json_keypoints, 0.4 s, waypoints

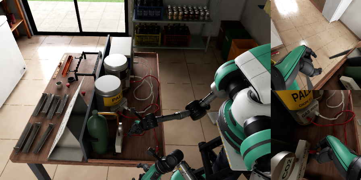R 541 -96 91, 61 29 -74, -9 -90 -42, 3, tips 14 36 123, 16 62 125, 7 45 63, -10 43 56, -22 42 51. L 486 163 163, 53 -51 -68, -33 -86 38, 28, tips 15 -17 125, 15 -76 126, 7 -44 74, -10 -40 66, -21 -39 60. Base. Camera 477 601 1080, 3 -73 -68, -100 -4 0
{"right": {"points": [468.5, -130.2, 179.5, 542.5, -85.5, 95.4, 540.4, -106.1, 85.7], "thumb": [13.7, 35.8, 123.5], "index": [15.8, 62.3, 125.1], "middle": [6.8, 45.1, 62.6], "ring": [-10.1, 42.8, 55.5], "little": [-22.5, 42.4, 51.0]}, "left": {"points": [422.0, 223.3, 244.7, 478.2, 141.9, 172.6, 494.1, 183.3, 154.2], "thumb": [15.0, -16.9, 124.9], "index": [15.1, -76.1, 125.5], "middle": [6.6, -43.7, 73.9], "ring": [-9.7, -40.4, 65.8], "little": [-21.0, -38.9, 59.5]}, "base": [0.0, 0.0, 0.000]}

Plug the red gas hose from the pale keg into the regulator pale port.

{"right": {"points": [478.3, -126.9, 180.0, 552.4, -83.4, 95.6, 550.6, -101.4, 87.1], "thumb": [20.1, 63.0, 111.6], "index": [20.6, 34.2, 112.1], "middle": [6.8, 45.1, 62.7], "ring": [-10.6, 42.2, 56.1], "little": [-21.6, 41.8, 50.7]}, "left": {"points": [423.0, 223.5, 244.2, 479.1, 142.3, 172.0, 494.9, 183.4, 153.7], "thumb": [14.9, -17.2, 124.9], "index": [15.1, -76.0, 125.5], "middle": [6.7, -43.7, 74.0], "little": [-20.7, -38.8, 59.5]}, "base": [0.1, -0.2, 0.000]}
